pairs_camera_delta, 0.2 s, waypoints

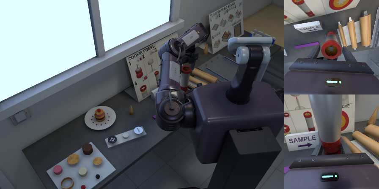R 256 -43 1595, -53 -43 73, 84 -38 38, 55. L 259 -146 1487, 0 71 70, 90 -30 30, 76. Base. Camera 1136, -1 -71 -70

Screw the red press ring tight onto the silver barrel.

R: position x=+0 y=+0 z=+0 rotation rx=-0.2 ry=+0.2 rz=-0.1 grip=-12 | L: position x=-2 y=+0 z=-1 rotation rx=-0.1 ry=-16.5 rz=-16.2 | base forward=+0 left=+0 turn_left=+0.0
